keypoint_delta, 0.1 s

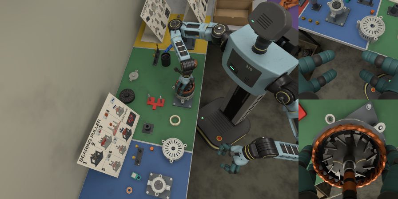R 106 1076 661, -2 100 1, 69 1 72, 112, tips 19 -66 130, 19 69 129, -19 69 129, -19 -67 130. L 225 962 163, -67 74 -7, -10 0 99, 38, tips 19 27 111, 19 -27 112, -19 -27 112, -19 27 112. Base. Camera 1198, -11 88 47, 99 12 0

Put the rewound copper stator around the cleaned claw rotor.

R500502500506501505496501495t498541504i503431498m503441501r503556501 L501500500499500495499500504t500500500i500500500m500500500r500500500 B500500500
